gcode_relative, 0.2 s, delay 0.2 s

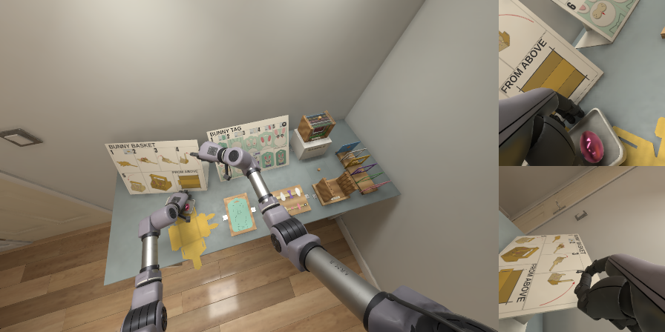R 679 63 230, 52 19 -83, 36 83 42, 0, tips 32 78 94, 26 110 121, 5 40 64, -11 37 59, -27 36 54. L 553 239 17, 4 15 -99, -93 37 2, 93, tips 15 5 124, 26 -102 125, 5 -103 125, -16 -103 122, -39 -100 104. Base. Camera 223 -18 879, 47 -13 -87, -27 -96 0

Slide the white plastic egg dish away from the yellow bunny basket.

T2 G91 G1 X0.0 Y0.0 Z0.0 A0.0 B0.0 C0.0 S76.1
T2 M100 (thumb) 0.0 -3.3 0.2
T2 M100 (index) -0.3 2.9 0.1
T2 M100 (middle) 0.0 3.0 0.0
T2 M100 (ring) 0.2 2.7 0.0
T2 M100 (little) 0.8 4.7 2.0
